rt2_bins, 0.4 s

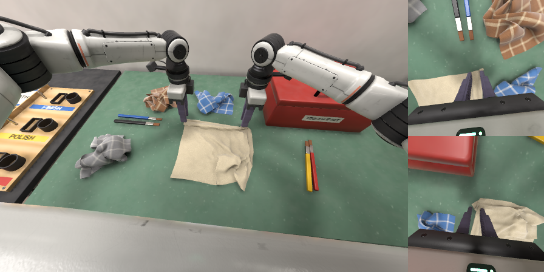R 534 -114 845, 0 -1 -100, -100 2 0, 24. L 537 127 842, 0 1 -100, 100 -1 0, 24. Base. Head 6 54. Camera 142 7 1268, 58 6 -81, 10 -99 0

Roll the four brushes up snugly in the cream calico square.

0 99 130 142 130 127 130 213 101 126 142 126 127 128 213 128 128 128 128 128
